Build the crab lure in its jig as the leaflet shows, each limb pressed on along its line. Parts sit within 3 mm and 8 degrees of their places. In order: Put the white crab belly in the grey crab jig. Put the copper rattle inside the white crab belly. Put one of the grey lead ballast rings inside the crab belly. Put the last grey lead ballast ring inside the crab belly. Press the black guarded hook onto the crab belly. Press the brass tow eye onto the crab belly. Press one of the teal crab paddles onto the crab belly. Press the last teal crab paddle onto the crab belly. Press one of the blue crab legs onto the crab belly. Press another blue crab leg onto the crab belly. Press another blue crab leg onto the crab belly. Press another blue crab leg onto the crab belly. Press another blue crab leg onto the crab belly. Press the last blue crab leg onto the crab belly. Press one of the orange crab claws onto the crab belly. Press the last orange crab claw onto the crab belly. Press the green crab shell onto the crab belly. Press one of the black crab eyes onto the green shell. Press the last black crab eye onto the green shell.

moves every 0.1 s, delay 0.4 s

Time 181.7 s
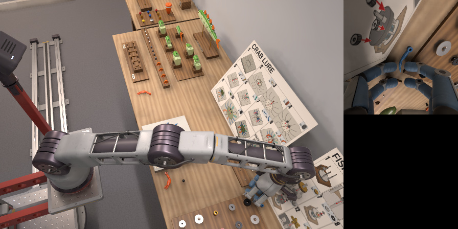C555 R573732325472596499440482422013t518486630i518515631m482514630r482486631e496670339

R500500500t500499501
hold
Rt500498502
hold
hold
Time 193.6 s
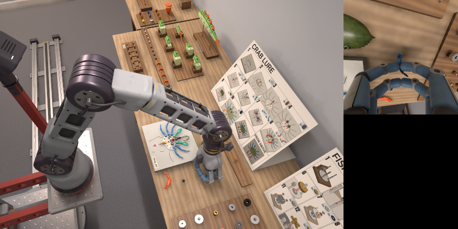C555 R530725339497597478549482415001t518490631i518507631m482506630r482494630e449614353

R454502527499462502500
R460505524500468502500
R469506519500475502500
R480506513500483501500
R488504508500490501500
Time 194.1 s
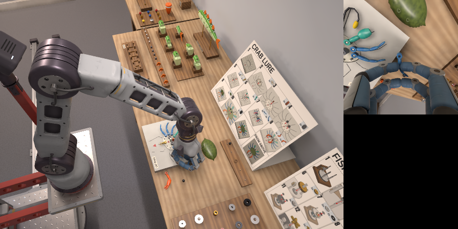C555 R510722351508597478588483456001t518490631i518507631m482506630r482494630e426605356

R495503503500496501500
R498501501
hold
hold
R501500500500498500500
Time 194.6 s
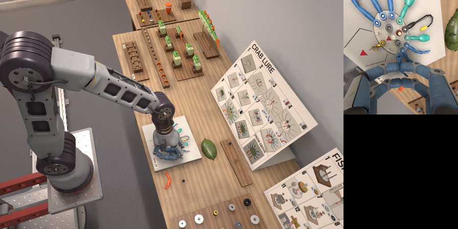C555 R499725359513597480598484488001t518490631i518507631m482506630r482494630e418603356

R501501500499496500500
R501502500499496500500
R501502501
R501503501
R501503500
R500504500
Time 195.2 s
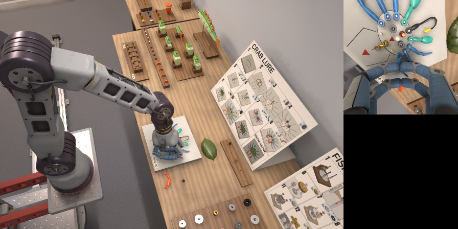C555 R499725359514597480598484491001t518490631i518507631m482506630r482494630e418603356

R499503500
R499504500
R500504500
R500504500
R500504500
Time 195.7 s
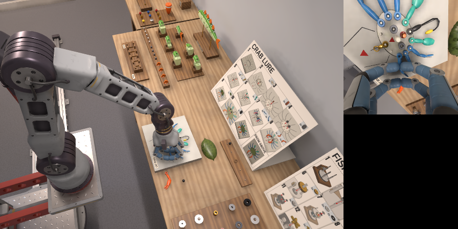C555 R499727359514597480598484492001t518491631i518507631m482506630r482494630e420604357

R500500500
hold
hold
hold
hold
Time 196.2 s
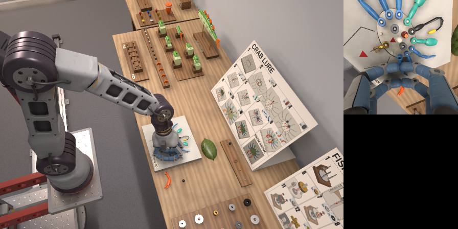C555 R499728359514597480598484492000t518491630i518507631m482506630r482494630e420604357

hold
hold
R501501501
hold
R500502501
R500503500
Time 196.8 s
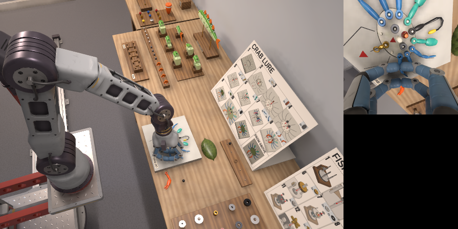C555 R499728359514597480598484492000t518491630i518507631m482506630r482494630e420604357

R500505500
R500505500
R500500500
hold
hold
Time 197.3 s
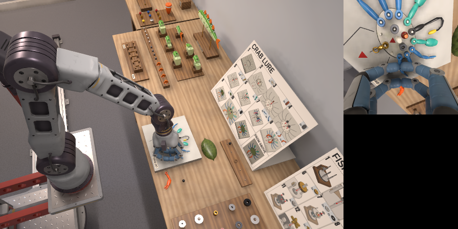C555 R499728359514597480598484492000t518491630i518507631m482506630r482494630e421604357

hold
hold
hold
Rt500503498i500496498m500497498r500503498
R500499500t500501499i500499499m500499499r500501499
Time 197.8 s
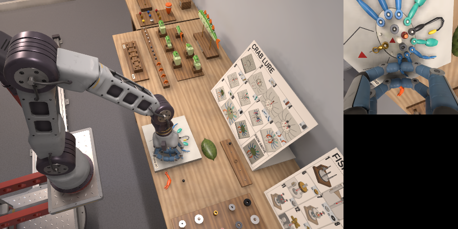C555 R499728359514597480598484492000t518491630i518507631m482506630r482494630e421604357

R500498500501500500500t500499500i500501500m500501500r500499500
R500498500501500501500
Rt500499500i500501500m500501500r500499500
Rt500498500i500501500m500501500r500499500
Rt500497500i500503500m500503500r500497500
Rt500504500i500496499m500497500r500503500
Rt500506500m500496500
Ri500495500
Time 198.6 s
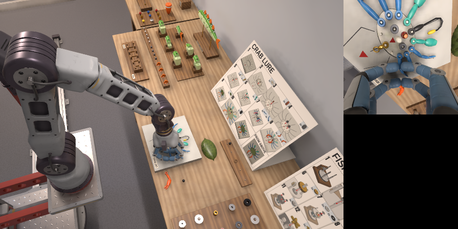C555 R499728359513597481599485492003t518490630i518508631m482508630r482493630e421604357

Rt500501498i500498498m500499499r500501499
Rt500503497i500494496m500496497r500504497
hold
Rm500495497r500505497
Rt500504498
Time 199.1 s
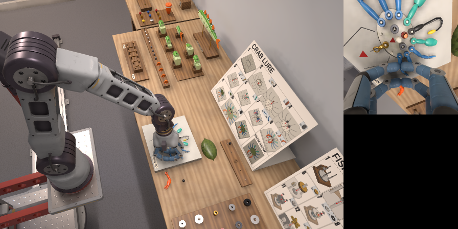C555 R499728359513597481599485492001t518491632i518508632m482507631r482494631e420604357

hold
hold
hold
R500500500501500501500
R500501500
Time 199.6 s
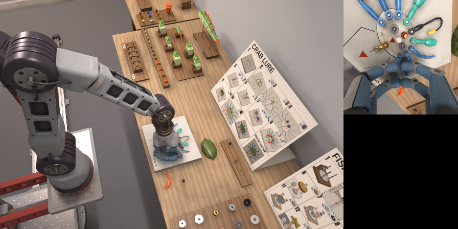C555 R499728359513597481599485492001t518491631i518508631m482506630r482494630e421604357

R500502500
R500503500
R500504500
R500504500
R500500500
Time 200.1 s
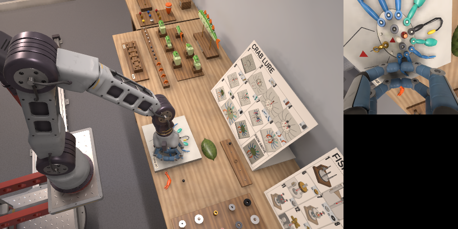C555 R499728359512598482599486492001t518491631i518508631m482506630r482494630e421604357

hold
hold
hold
hold
hold
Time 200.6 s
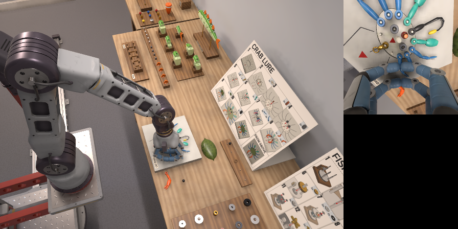C555 R499728359512598482599486492000t518491631i518508631m482506630r482494630e421604357

Rm500496498r500504498
R500499500t500501499i500498499m500498499r500502499
R500498500t500499500i500501500m500501500r500499500
R500497500
R500495500t500499500i500501500m500501500r500499500
R500492500t500499500i500502500m500501500r500499500
R500489500t500497500i500503500m500503500r500497500
R500488500t500499500i500502500m500502500
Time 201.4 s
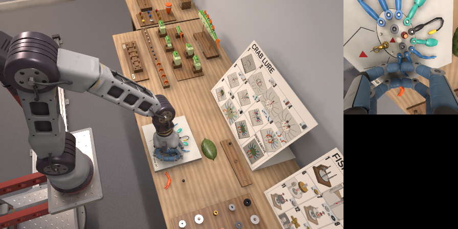C555 R499728359512598482599486492002t518491631i518508631m482507630r482493630e421604357

R500492496500497500500t500496500i500504500m500505500r500494500
R500497490500492500500t500494500i500506500m500507501r500493501
R501500480501485499500t500495500
R501501472501479498500m500504500r500496500
R501503465502474498500
